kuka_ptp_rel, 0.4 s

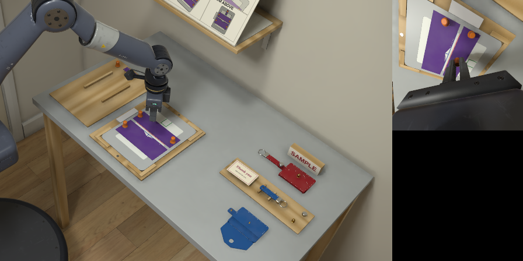R joints 29 52 69 1 59 19, 534 -264 68, 1 1 -100, 75 67 1, 11. Torso joints 495. Base. Camera -298 -1020 1212, 56 40 -73, 67 -73 13

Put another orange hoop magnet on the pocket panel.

PTP_REL {A1 8.12, A2 1.31, A3 -0.76, A4 -0.02, A5 0.01, A6 -15.61}
GRIP(0.4)
